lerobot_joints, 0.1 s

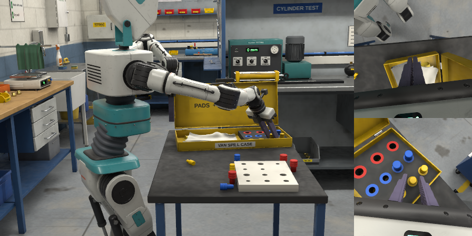R joints 72 40 -82 78 -122 53 35, 683 -230 49, 57 10 -82, 18 -98 0, 33. L joints 109 21 -106 123 101 -73 69, 310 45 125, 0 0 -100, 49 87 0, 3. Torso joints 370. Base. Camera -621 -1687 576, 47 85 -22, 87 -49 -3
{"right_j1.pos": 71.7, "right_j2.pos": 39.6, "right_j3.pos": -81.6, "right_j4.pos": 77.8, "right_j5.pos": -122.4, "right_j6.pos": 53.4, "right_j7.pos": 34.7, "right_grip.pos": 26, "left_j1.pos": 109.0, "left_j2.pos": 21.1, "left_j3.pos": -105.5, "left_j4.pos": 123.3, "left_j5.pos": 100.7, "left_j6.pos": -73.4, "left_j7.pos": 68.6, "left_grip.pos": 2, "t1.pos": 369.8, "forward.pos": 0.0, "left.pos": 0.0, "turn_left.pos": 0.0}

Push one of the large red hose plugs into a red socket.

{"right_j1.pos": 72.0, "right_j2.pos": 39.8, "right_j3.pos": -81.4, "right_j4.pos": 78.2, "right_j5.pos": -122.3, "right_j6.pos": 53.8, "right_j7.pos": 34.8, "right_grip.pos": 26, "left_j1.pos": 109.0, "left_j2.pos": 21.1, "left_j3.pos": -105.5, "left_j4.pos": 123.3, "left_j5.pos": 100.7, "left_j6.pos": -73.3, "left_j7.pos": 68.6, "left_grip.pos": 5, "t1.pos": 369.9, "forward.pos": -0.1, "left.pos": 0.1, "turn_left.pos": 0.0}
